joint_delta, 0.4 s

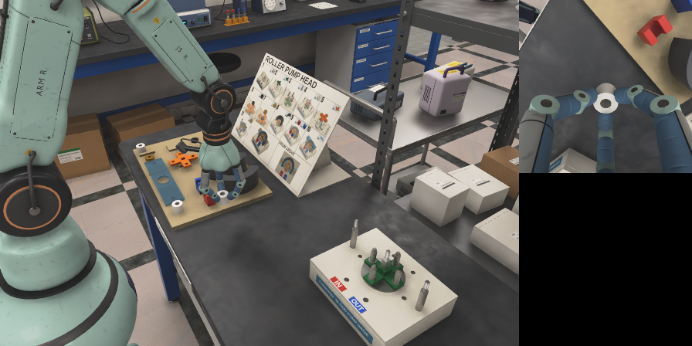R joints 10 13 130 3 31 -10, 348 -59 113, 0 1 -100, 100 -4 0, 21, tips 0 -18 146, 17 9 146, -16 9 146. Torso joints 302. Base. Camera -112 -650 691, 58 58 -58, 70 -72 -3

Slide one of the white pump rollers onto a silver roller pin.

R628526418510559507485t500513494i485492491m516491491 B500500500
